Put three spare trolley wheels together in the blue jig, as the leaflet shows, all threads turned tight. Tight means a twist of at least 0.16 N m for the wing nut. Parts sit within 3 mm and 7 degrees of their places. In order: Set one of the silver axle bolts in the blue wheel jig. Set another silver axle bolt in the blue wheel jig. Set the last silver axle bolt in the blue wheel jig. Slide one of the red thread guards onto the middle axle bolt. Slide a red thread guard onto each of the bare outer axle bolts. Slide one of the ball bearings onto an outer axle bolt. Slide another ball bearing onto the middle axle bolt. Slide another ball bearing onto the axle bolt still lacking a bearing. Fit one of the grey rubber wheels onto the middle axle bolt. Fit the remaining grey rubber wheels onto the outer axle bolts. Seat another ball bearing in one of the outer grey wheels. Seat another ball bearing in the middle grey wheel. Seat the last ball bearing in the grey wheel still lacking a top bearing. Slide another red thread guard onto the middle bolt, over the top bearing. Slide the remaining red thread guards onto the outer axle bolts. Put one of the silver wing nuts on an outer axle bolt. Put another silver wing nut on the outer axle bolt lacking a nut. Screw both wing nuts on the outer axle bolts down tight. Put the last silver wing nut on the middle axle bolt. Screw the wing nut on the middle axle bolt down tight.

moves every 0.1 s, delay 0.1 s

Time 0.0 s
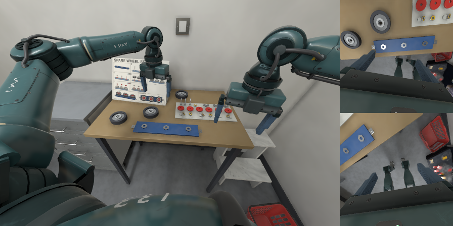C540 R553565312500600500592500460110e610519263 L486568366500600501592501461110e422521327 E523540

hold
B504500504
B513500514
B526499527
B539499540
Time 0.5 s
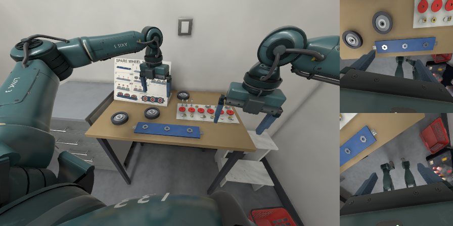C540 R553565312501600500592500460110e610519262 L486568366500600502592501461110e423521327 E523540

B549500551
B556501559
B561501564
B562501565
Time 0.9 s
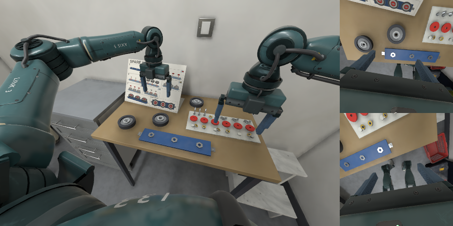C540 R553565312500600500592500460110e609519258 L486568366500600501592501461110e423521326 E523540

B560501563
B555501558
B548501551
B539500541
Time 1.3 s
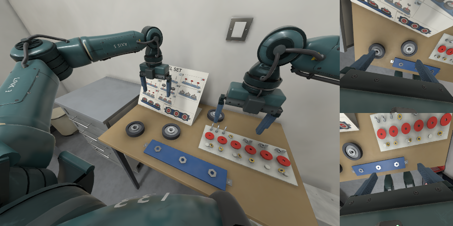C540 R553565312500600500592499460110e609519258 L486568366500600501592501461110e423521325 E523540

B527500529
B514500515
hold
hold
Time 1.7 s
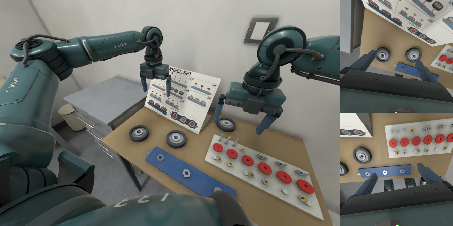C540 R553565312500600500592499460110e609519263 L486568366500600501592501461110e422521326 E523540

hold
hold
hold
hold
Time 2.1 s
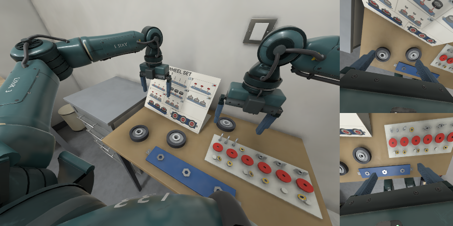C540 R553565312500600500592500460110e610519263 L486568366500600501592501461110e422521327 E523540

hold
E491501
E467504
E435509
E408512
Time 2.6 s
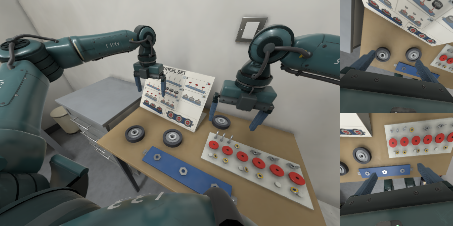C541 R547565315500600500595500467110e607519272 L476568365500600501595501468110e415521321 E519541

E397514
E406513
E434509
hold
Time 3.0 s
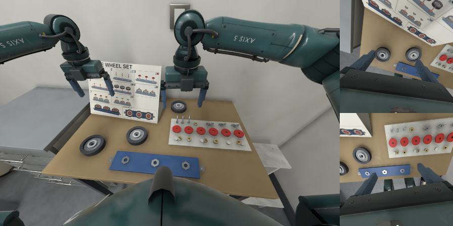C544 R508563327500600500600500508110e581518312 L423567344499600501600501509110e386520279 E495544

hold
hold
hold
hold
hold
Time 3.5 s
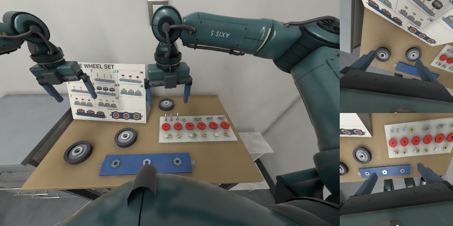C545 R500563328500600500599500516110e574518318 L414566337499600501599501517110e382520269 E490545

R501507506500504500460
R501516514500510500460
R502528523500520500460
R503537531500531500460
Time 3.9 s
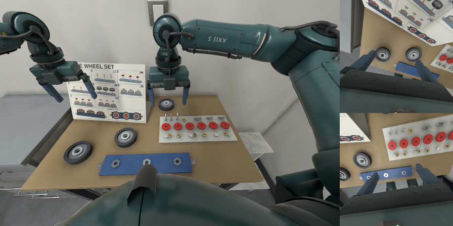C545 R500568332500600500600500505097e574520318 L414566337499600501599501517110e382520269 E490545

R504545537500541500460
R504548540500547501460
R504546537500543501460
R504541532501533500460
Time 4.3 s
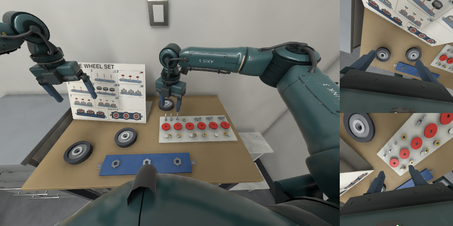C545 R503588348500600499584500446061e573529320 L414566337499600501599501517110e382520269 E490545

R502531521501519500500
R501521511500509500500
R500511505
hold
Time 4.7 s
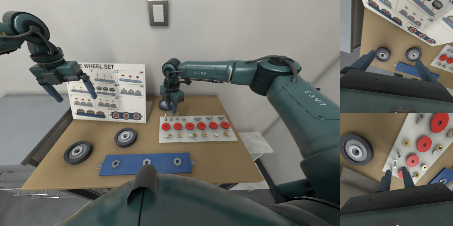C545 R504600356500600499567499426026e569536321 L414566337499600501599501517110e382520269 E490545

hold
hold
hold
R501505501
R501511502
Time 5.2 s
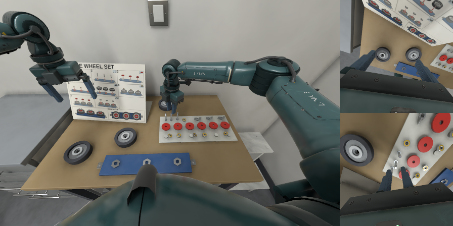C545 R504600356500600500567500426026e569536322 L414566337499600501599501517110e382520269 E490545

R501517501
R500520501
R500518501e498504500
R500512500e501502499
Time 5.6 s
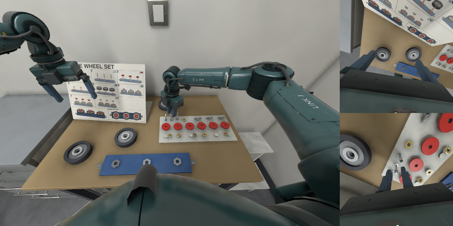C545 R504608357500600499567499426026e569540322 L414566337499600501599501517110e382520269 E490545

R500505500
hold
R500500500
hold
hold
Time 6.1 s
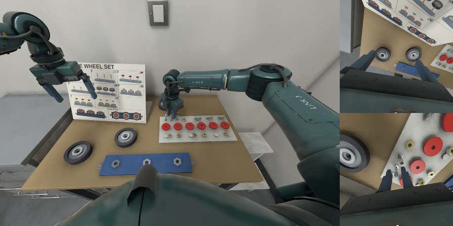C545 R504611357500600500567500426026e568541322 L414567337499600501599501517110e382520269 E490545

hold
R500500500501500501474
hold
R500500500500500500500
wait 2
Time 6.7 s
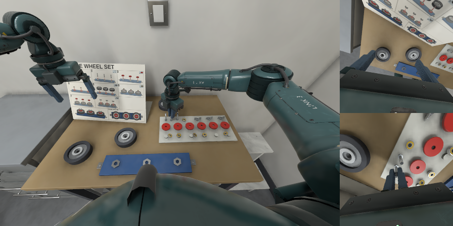C545 R504611357500600500567501426008e569541322 L414567337499600501599501517110e382520269 E490545

hold
R500496500
R500488500
R500476500
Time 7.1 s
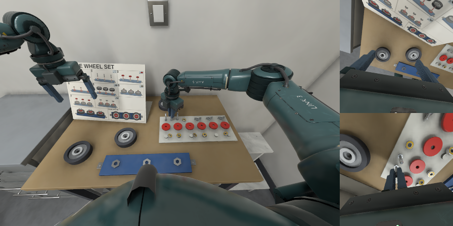C545 R504609357500600500567500426007e569540322 L414567337499600501599501517110e382520269 E490545

R501464498
R503463485
R506471465500499500500
R509482450500498500500
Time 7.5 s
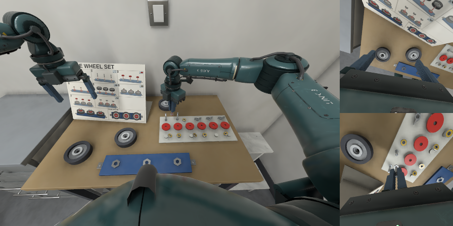C545 R505595352500600501567501426007e572534321 L414567337499600501599501517110e382520269 E490545

R510492442499498500500
R511499440499498499500e519493493
R511501440499498499500
R510502440499498500500
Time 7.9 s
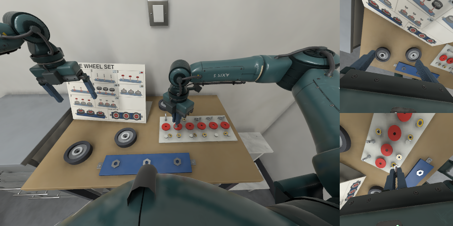C545 R509592327500600501570501428007e582530318 L414567337499600501599501517110e382520269 E490545

R510504440499498500500
R508512450499498500500
R505524467
R502528483e498512503
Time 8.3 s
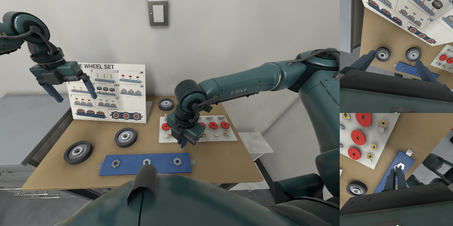C545 R513596305500600501572501431007e586530316 L414567337499600501599501517110e382520269 E490545

R501523493
R500514498
R500506500
hold
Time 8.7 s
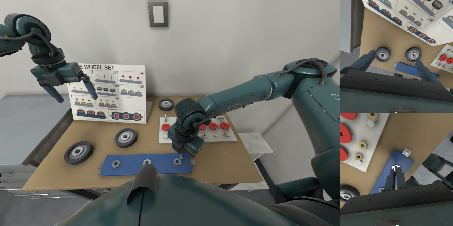C545 R513605302500600500572500431007e585535317 L414567337499600501599501517110e382520269 E490545

hold
R500500500
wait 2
R495502497
R491505494
R491506494
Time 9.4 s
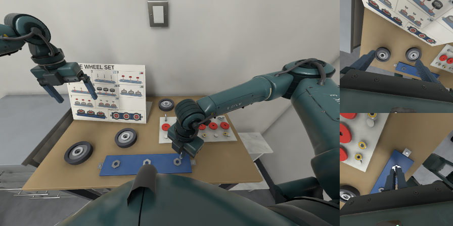C545 R512606301500600500572500431007e584536318 L414567337499600501599501517110e382520269 E490545

R493507495
R496508497
R499508499
R500506500
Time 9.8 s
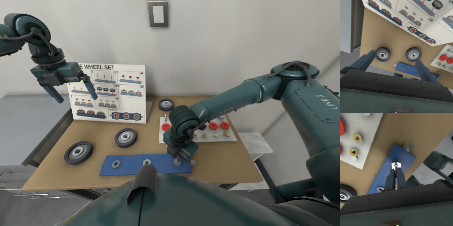C545 R509609299500600500572500431007e580538319 L414567337499600501599501517110e382520269 E490545

R500505500
hold
hold
R500502500500499500519
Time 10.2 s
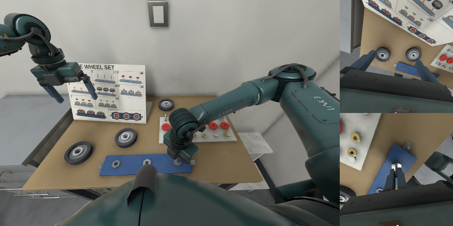C545 R509611299500600500572500431007e580539319 L414567337499600501599501517110e382520269 E490545

hold
hold
R500499500
R500498500
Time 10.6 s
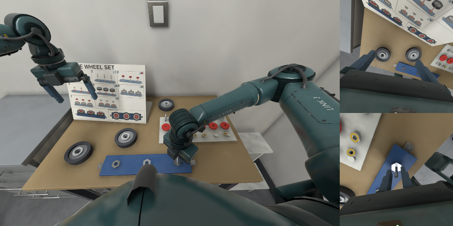C545 R509611299500600500573500431026e580540319 L414567337499600501599501517110e382520269 E490545

R500491500
R500483502
R498475510500501500500
R495473522
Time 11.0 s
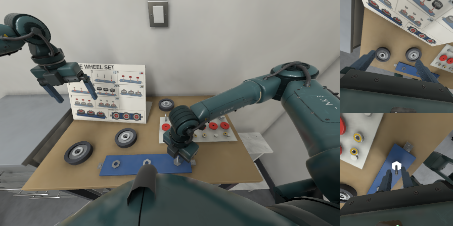C545 R509607299500600500573500431026e580538319 L414567337499600501599501517110e382520269 E490545

R491481540500502500500
R487492554500502500500
R486498560500502500500e489497503
R486500560500502500500
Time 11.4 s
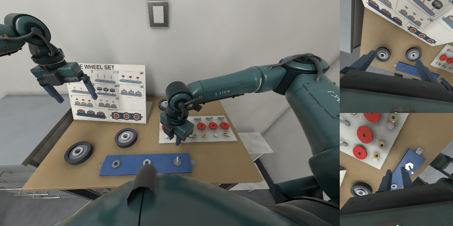C545 R505599316500600500571500429026e580534319 L414567337499600501599501517110e382520269 E490545

R485500561501503500500
R486501559
R488503553501502500500
R489504545
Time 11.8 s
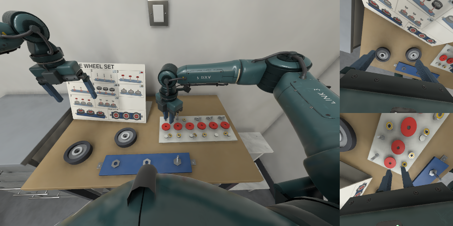C545 R500598342500600500568500427026e571533321 L414566337499600501599501517110e382520269 E490545

R492506531
R495508518
R498506509
hold
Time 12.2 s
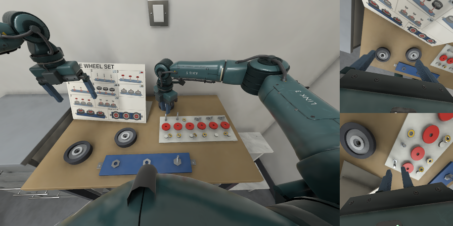C545 R496600356500600500567500426026e563536322 L414566337499600501599501517110e382520269 E490545

hold
hold
hold
R500505500
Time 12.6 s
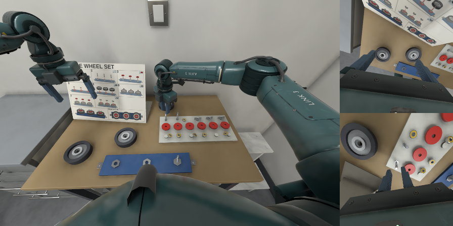C545 R496601357500600500567500426026e562536322 L414566337499600501599501517110e382520269 E490545

R500512500
R501518500
R501519501
R500517501
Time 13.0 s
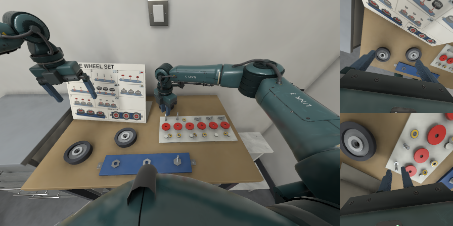C545 R496605357500600500567500426026e562539322 L414566337499600501599501517110e382520269 E490545

R499512500
R500506499
hold
hold
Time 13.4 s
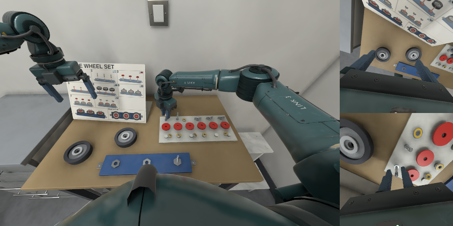C545 R496611357500600501567500426026e562541322 L414566337499600501599501517110e382520269 E490545

hold
R500500500500500500474
hold
hold
hold
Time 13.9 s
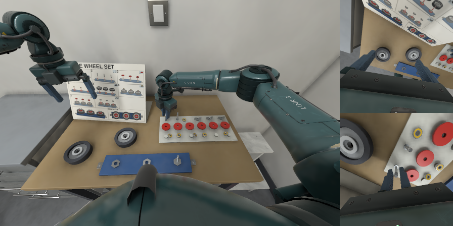C545 R496611357500600501567500426014e562542322 L414566337499600501599501517110e382520269 E490545

hold
hold
R500495501
R500487501
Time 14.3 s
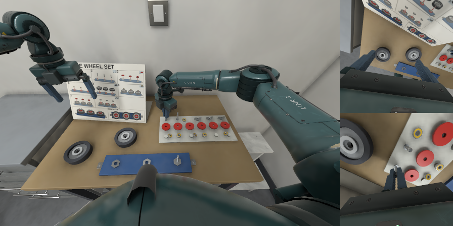C545 R496611357500600500567500426007e562542322 L414566337499600501599501517110e382520269 E490545

R500476499
R499464496
R496462484
R490472463499500500500
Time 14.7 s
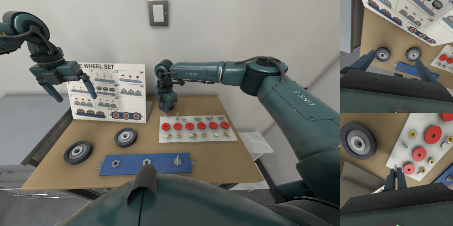C545 R496598356500600501567501426007e563537322 L414566337499600501599501517110e382520269 E490545

R487484448e502486499
R486493442e500489499
R485499440
R484501440
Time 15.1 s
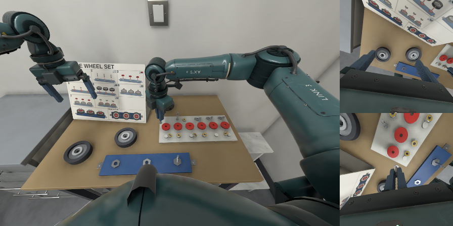C545 R490592333500600501567501426007e564530322 L414566337499600501599501517110e382520269 E490545

R484501441
R484503441499499500500
R487511450
R492523466
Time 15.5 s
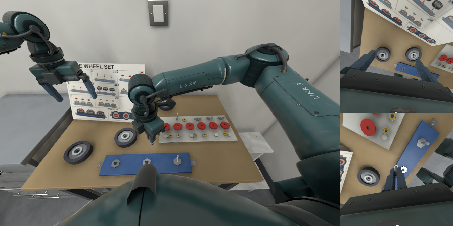C545 R483593308500600500568500427007e557529322 L414566337499600501599501517110e382520269 E490545

R496528483
R498524494
R499515499
hold
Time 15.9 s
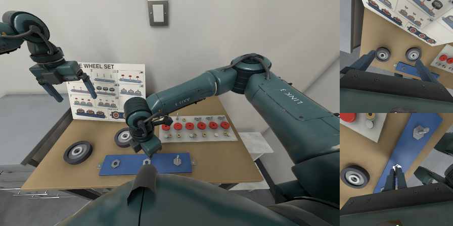C545 R481604301500600500568500427007e552534322 L414566337499600501599501517110e382520269 E490545

hold
hold
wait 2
R496502497500501500500
R492504494
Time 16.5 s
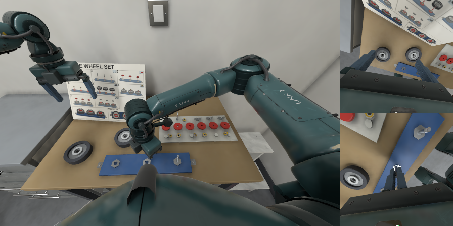C545 R481605301500600500568500427007e552535322 L414566337499600501599501517110e382520269 E490545

R491506493500501500500
R493507495
R497507497
R499507499
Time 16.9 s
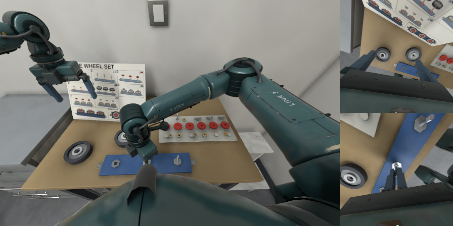C545 R478607299500600500567500426007e548537322 L414566337499600501599501517110e382520269 E490545

R500506500
R500505500
hold
hold
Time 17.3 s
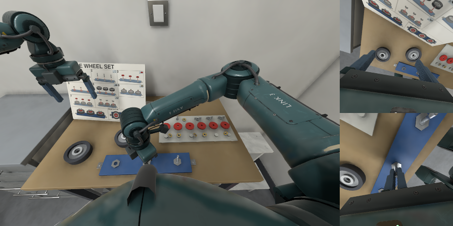C545 R478610298500600500567500426007e547539322 L414566337499600501599501517110e382520269 E490545

hold
R500500500500500500519 L499501499
L497502498500499500500
L495502498500498500500
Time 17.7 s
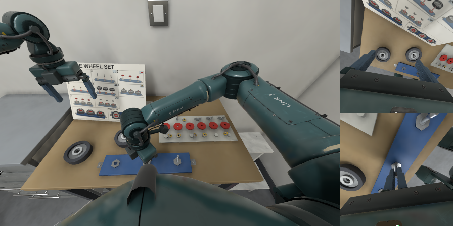C545 R478610298500600500567500426013e547539322 L414567337499600501598501517110e382520269 E490545

L494503497500498500500
R500499500 L493504496500497500500
R500498500e500496500 L492504495500496500500
R500492500e500492500 L490505495500495500500
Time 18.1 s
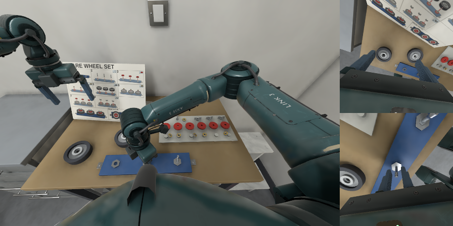C545 R478610298500600500567500426026e547539322 L411568336499600501598501521110e380521267 E490545

R501485501 L489506494500494500500
R505477508 L488507494500493500500
R510473517 L486507493500492500500
R517480533 L485507492499491500500
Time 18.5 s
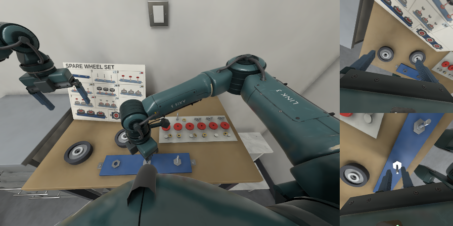C545 R479602301499600500567500426026e549535322 L406571333499600501595501531110e378522264 E490545

R525491546 L485508492499490499500
R529498551 L486508493500491499500
R529500552 L487507493500492500500
R529501552 L488506493500494500500
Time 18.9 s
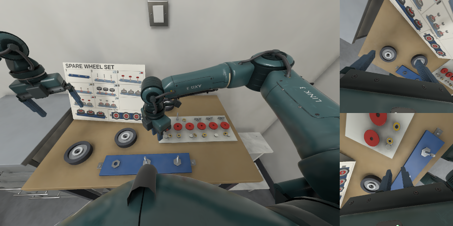C545 R490598320499600499567500426026e563532322 L400575330500600500590500544110e375525259 E490545

R529501552 L489506494500495500500
R529500552501500499500 L490505495500496500500
R528500551 L492504496500497500500
R525502545 L493503496
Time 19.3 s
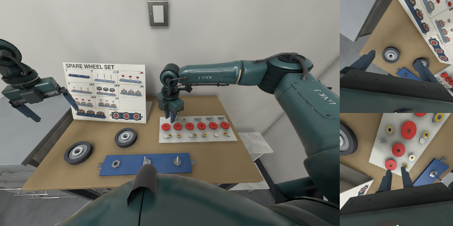C545 R503598343500600500567500426026e574534321 L395577327500600500587500550110e373526255 E490545

R521504537 L494503497
R514506526 L496502498
R508507516 L497502499
R504504507
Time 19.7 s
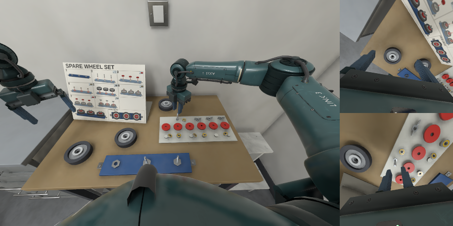C545 R512600357500600499567499426026e576536320 L393578326500600500586500551110e372527253 E490545

hold
hold
hold
R500506500
R501512500
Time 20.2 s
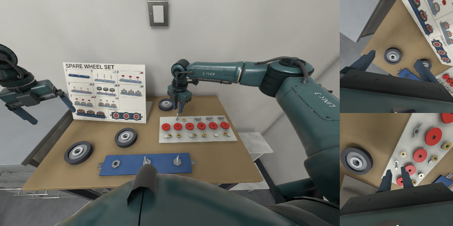C545 R512601358500600500567500426026e576536320 L393578326500600500586500551110e372527253 E490545

R501517500
R501519501
R500517501
R500513500
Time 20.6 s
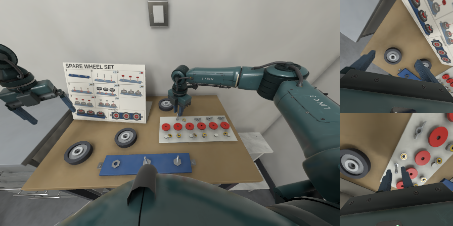C545 R513608359500600500567500426026e576540320 L393578326500600500586500551110e372527253 E490545

R500506500
R500502500
hold
hold
R500500500500500501474
